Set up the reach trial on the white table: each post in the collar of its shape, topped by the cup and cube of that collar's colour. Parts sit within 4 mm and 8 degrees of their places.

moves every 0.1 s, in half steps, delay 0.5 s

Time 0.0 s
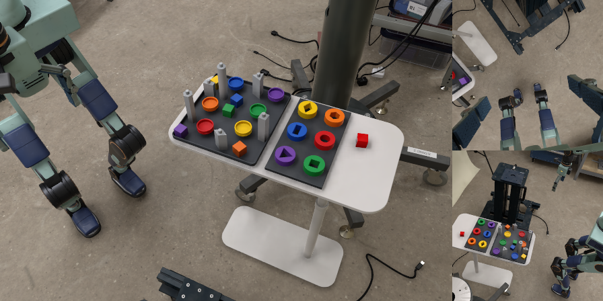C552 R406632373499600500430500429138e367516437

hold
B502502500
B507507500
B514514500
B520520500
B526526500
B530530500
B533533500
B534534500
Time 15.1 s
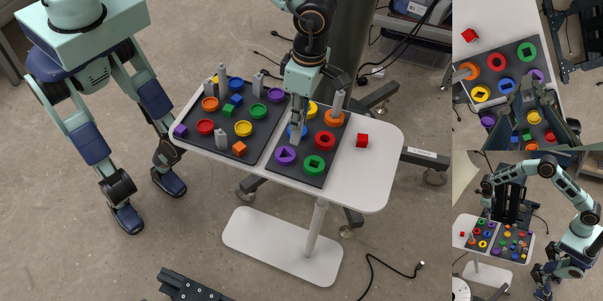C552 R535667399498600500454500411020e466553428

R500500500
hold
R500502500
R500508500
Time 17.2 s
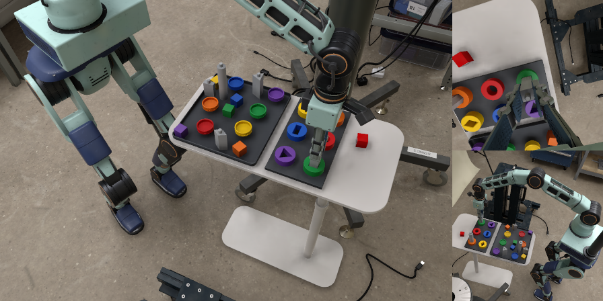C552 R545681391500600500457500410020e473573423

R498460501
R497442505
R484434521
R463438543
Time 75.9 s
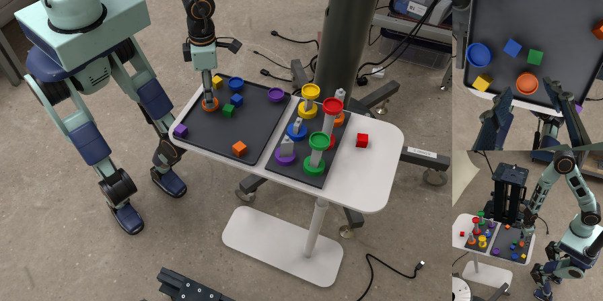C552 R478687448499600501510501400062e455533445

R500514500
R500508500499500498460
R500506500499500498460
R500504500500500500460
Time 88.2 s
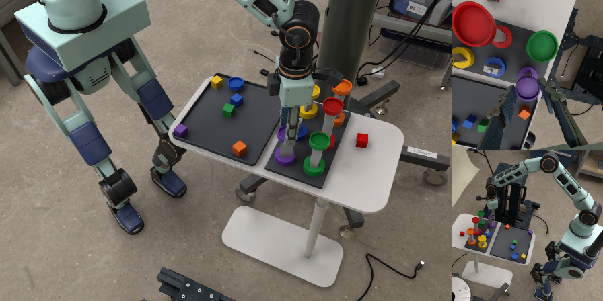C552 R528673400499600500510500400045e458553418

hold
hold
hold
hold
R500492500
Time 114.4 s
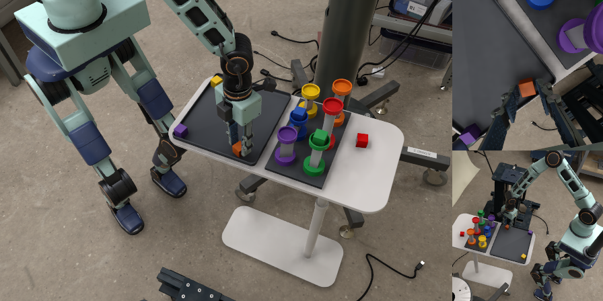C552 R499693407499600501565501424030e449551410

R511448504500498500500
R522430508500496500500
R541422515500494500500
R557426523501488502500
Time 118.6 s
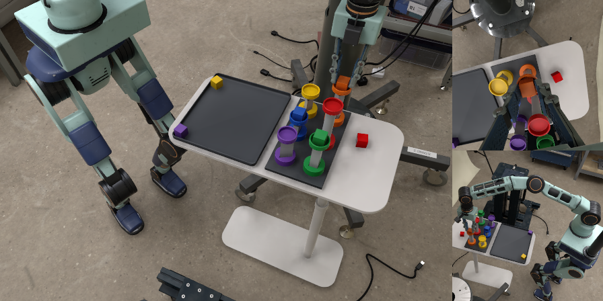C552 R564662431500600500590501457039e479573434

R472470513
R446484526500502500500
R422504538500506500497e447424473
R407518545500510500497e445428478
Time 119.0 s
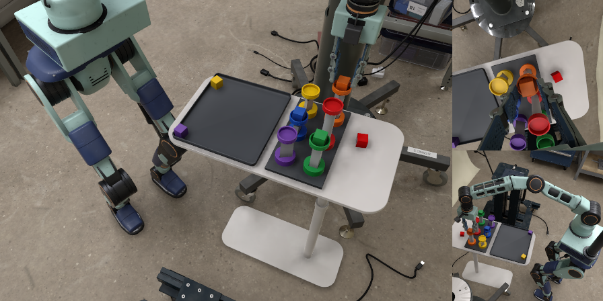C552 R564661431499600500590501457039e478573434

R403526546501512502497
R402530547501514502500
R404532547501516502500
R404534547500516503500
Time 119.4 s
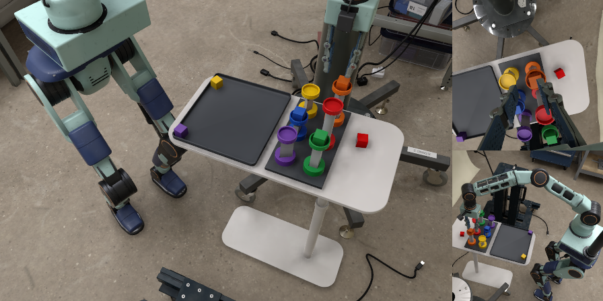C552 R556655435500600500590500456039e470558430

R406536546501516504500
R406536546503516503500
R406538546501516502500
R407538548501514502500
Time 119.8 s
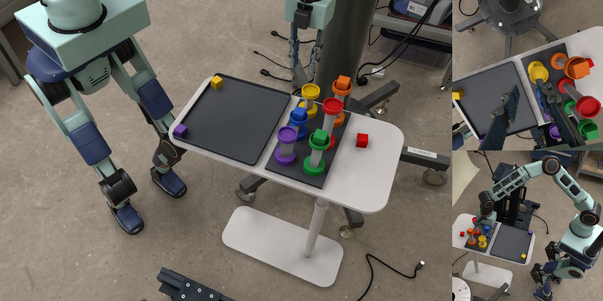C552 R535661445501600500585499448036e460544430

R409540546501514502500
R411542542501514502500
R413544543498512501500
R422546538498510501500
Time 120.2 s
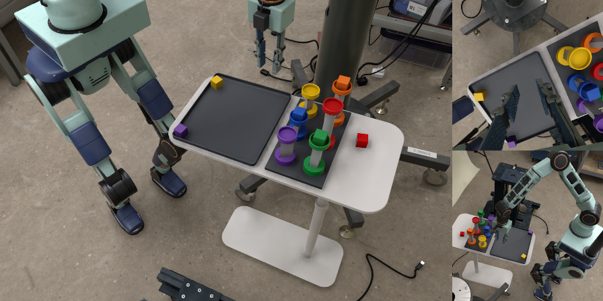C552 R514669455500600500578500437036e455536436

R434544533
R460536520501502502500
R478526511
R493514504
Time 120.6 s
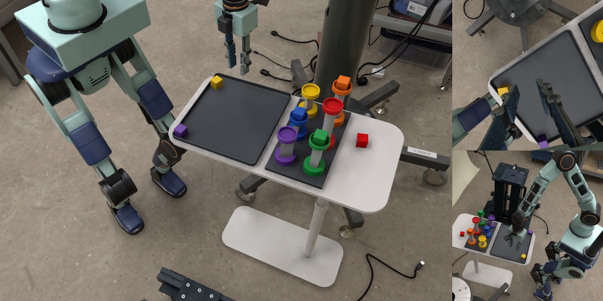C552 R497676464500600501572500430036e454533442

hold
hold
hold
R500504500
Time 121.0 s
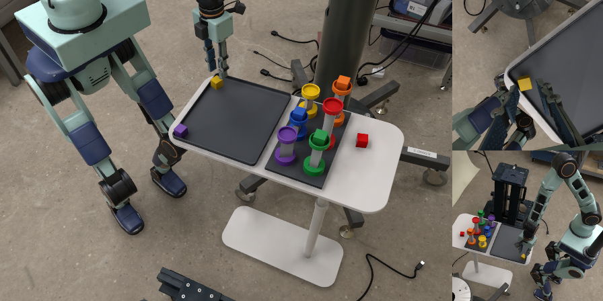C552 R483686471500600500568500427036e459533454

R500512500500502500500
R500518500
R499520498
R500518500
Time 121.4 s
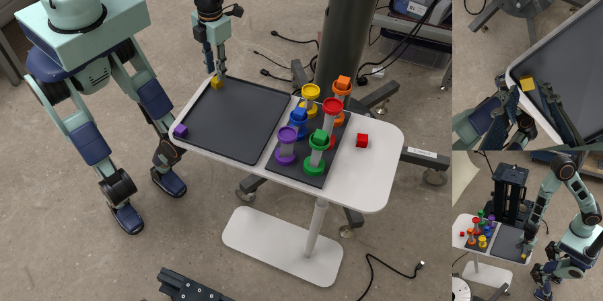C552 R482687471499600500568501427036e460534455

R500516500
R500510500
R502506499500502500464
hold
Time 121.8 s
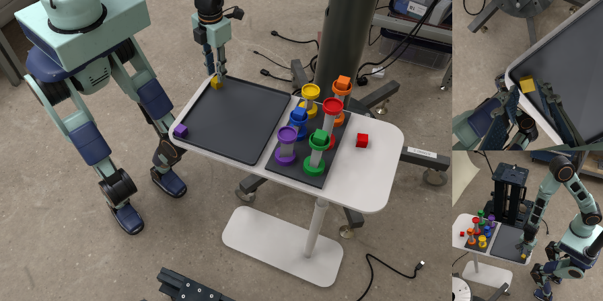C552 R482690471499600500568501426036e462536457

R500502500
hold
hold
R506490498
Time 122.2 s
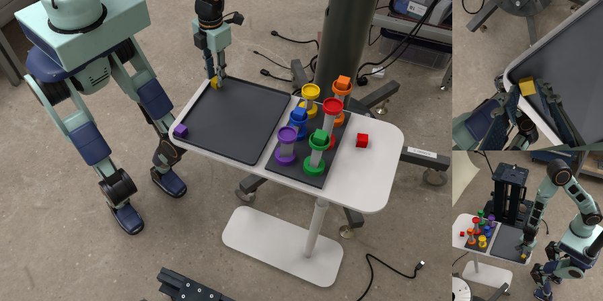C552 R482693471499600500567501426035e464538458

R515478493500498500500
R537466482500496500500
R557458472500494500500
R573454463500490500500e477502418
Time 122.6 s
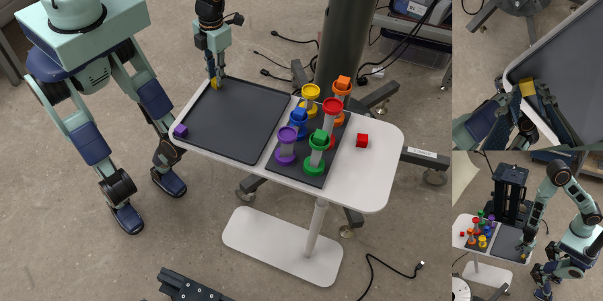C552 R482693471499600501567501426026e464538458

R579454458500484500500e483510426
R585458456502482499500e489514442
R587460457502482499500e496518454
R587460457500482500500
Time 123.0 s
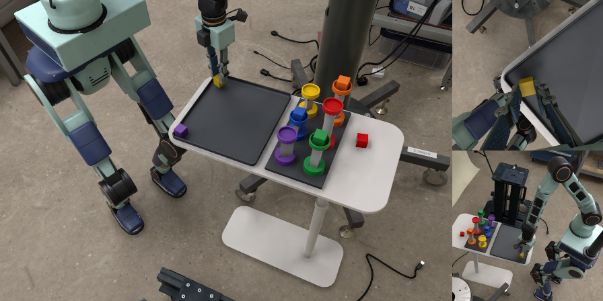C552 R488688469499600500568500427026e460536449

R588460456499480498500
R588464456499480498500
R588466456499482498500
R587468455500482500500
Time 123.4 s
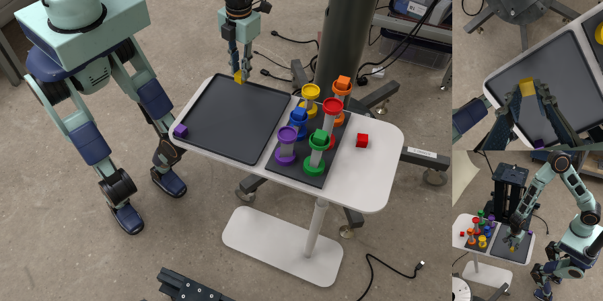C552 R505678460499600500576501435026e458539435

R587470457502484499500
R578480462500488497500
R566490467
R545502479
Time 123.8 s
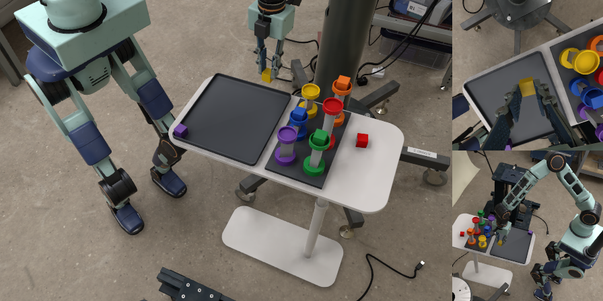C552 R522670451499600500584501446026e459543430

R524510488499498498500
R509508495
R502504499
hold
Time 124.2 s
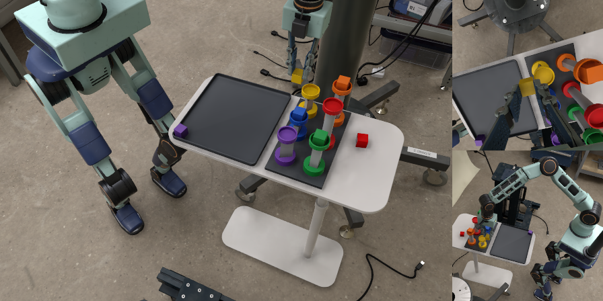C552 R542664441499600501590501456026e467555427

hold
R500506500
R500514500
R503520500
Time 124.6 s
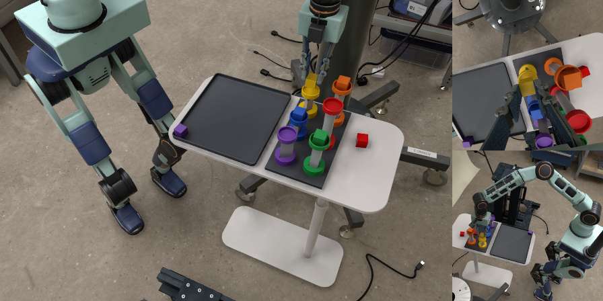C552 R547665439499600500590501457026e468558428

R503520500
R500518500
R500518500
R500514500
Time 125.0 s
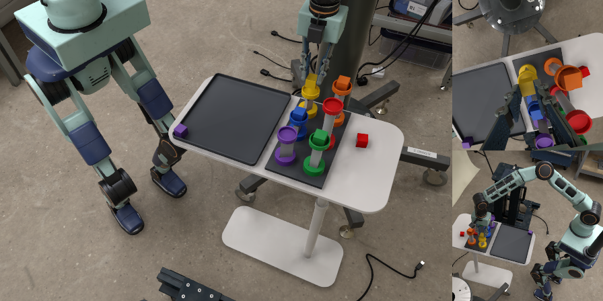C552 R547666439500600500590500457026e469558428

R500508500
R500504500
hold
hold
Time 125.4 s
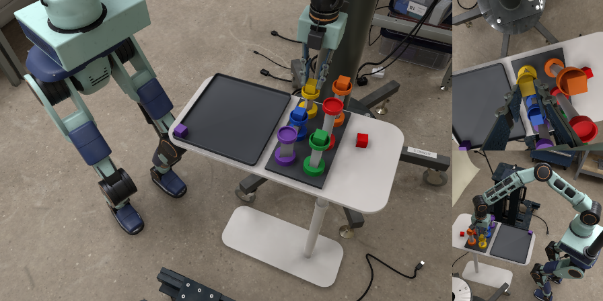C552 R547671439500600500590501457026e470561427

R500502500500500500513
hold
hold
hold
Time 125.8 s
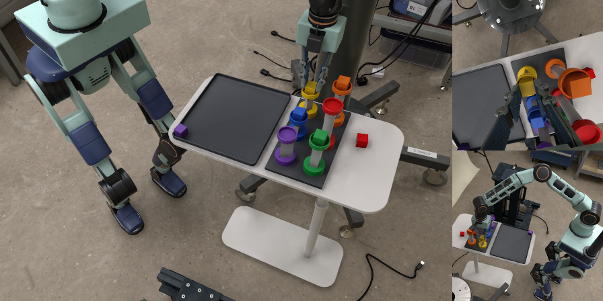C552 R547672439500600500590500457026e470561427

R500494500
R500480500
R487464497
R469448494e467458488
R446448490500502500500e451444481
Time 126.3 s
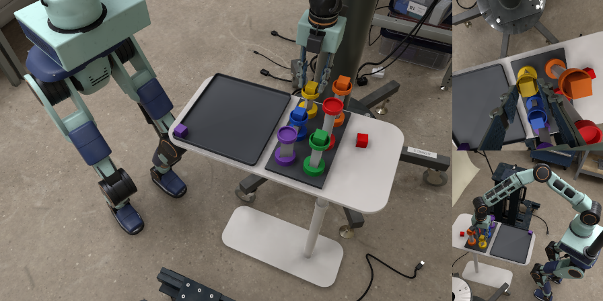C552 R547672439500600500590501457039e470561427

R420466485500504500500
R404488483501506502497
R398506483501506502500
R397516481501508502500
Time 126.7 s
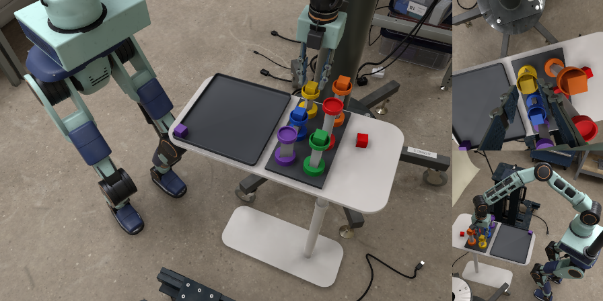C552 R545667438500600500590500457039e466555426

R400522482500508503500
R401526483500508503500
R401528483501508502500
R401530483501508502500
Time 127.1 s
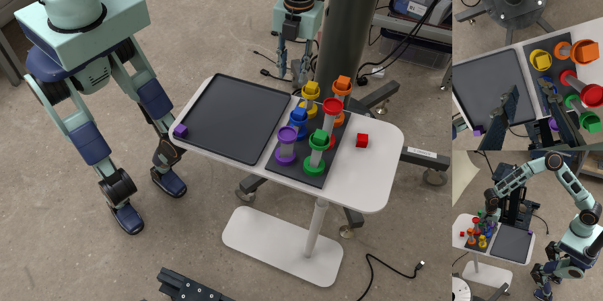C552 R527661435501600500589499454036e452542423

R402532482500508503500
R405534482500508503500
R402536482501508502500
R404538483501506502500
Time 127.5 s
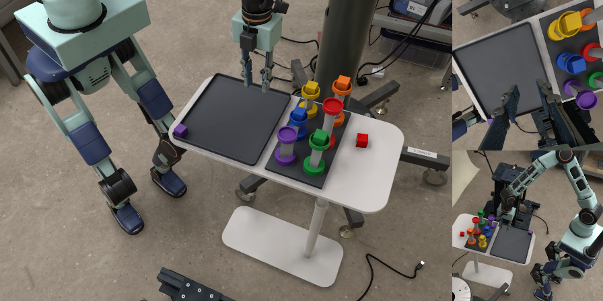C552 R508665432500600500587500450036e444536422

R405540482498506501500e485498497
R414542483498506501500e496502498
R427540487
R448536491
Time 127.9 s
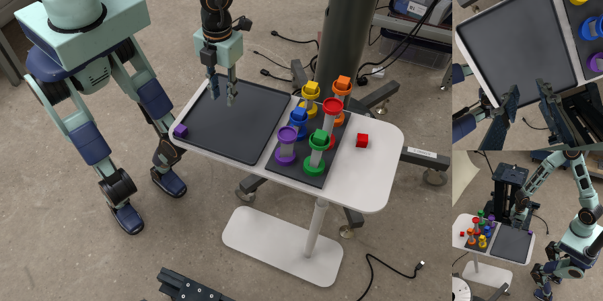C552 R487672429500600500583500445036e436530422

R472528494
R487518497
hold
hold
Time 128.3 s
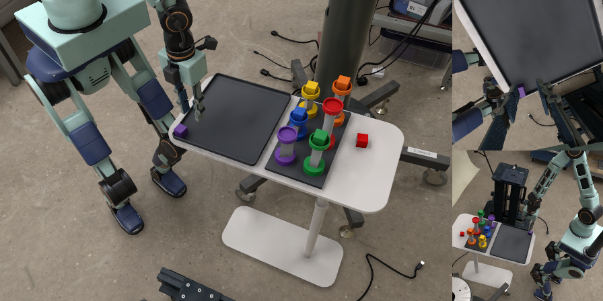C552 R466681425500600501580500441036e432530422

hold
R500506500500502500500
R500512503
R500518503
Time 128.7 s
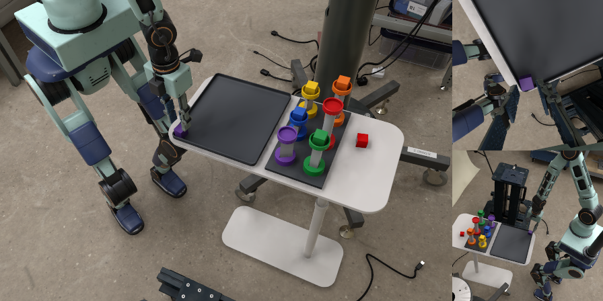C552 R459687424500600501580501441036e437532422

R501522502
R500522500
R500516500
R500510500
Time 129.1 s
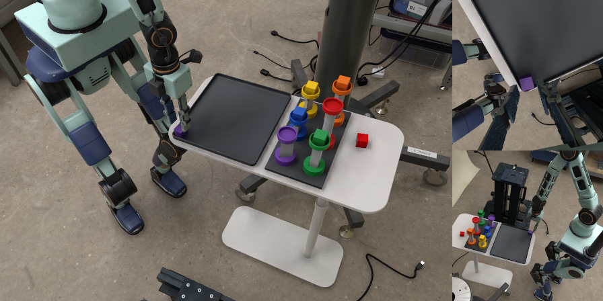C552 R459688424500600501580501440036e439532423

R500506500498500501464
R500504500
hold
R500502500
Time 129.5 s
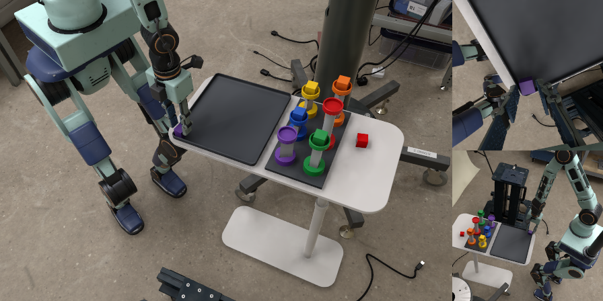C552 R459692424500600501580501440036e445535424

hold
hold
hold
hold
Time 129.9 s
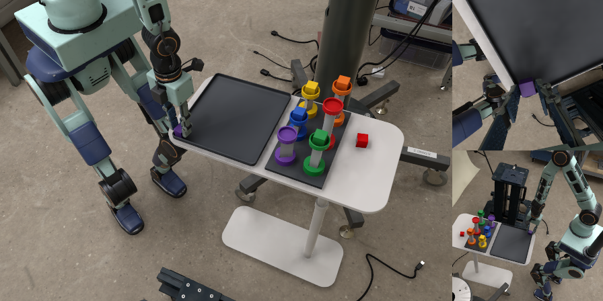C552 R459694424499600500580501440026e448536426

R506490498
R516478494
R537464485
R562454478502498499500
R577450473502494499500
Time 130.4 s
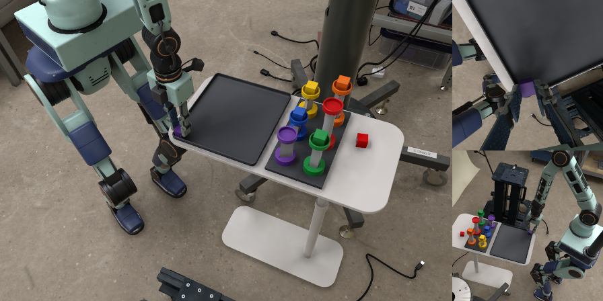C552 R459694424499600500580501440025e449536427

R585450471502492499500
R591452469502490499500
R593456468502490499500
R593456468500490500500
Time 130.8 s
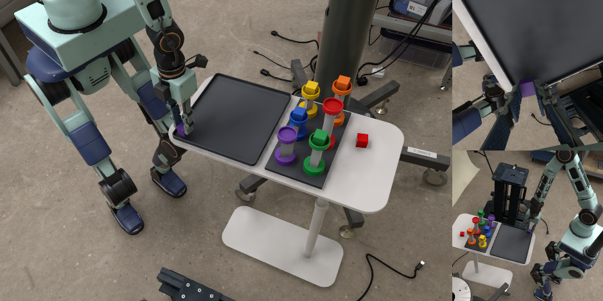C552 R465688422499600500580501440025e437534419

R593458468500490500500
R594458467499490498500
R593460468499490498500e526530484
R594460467499490498500
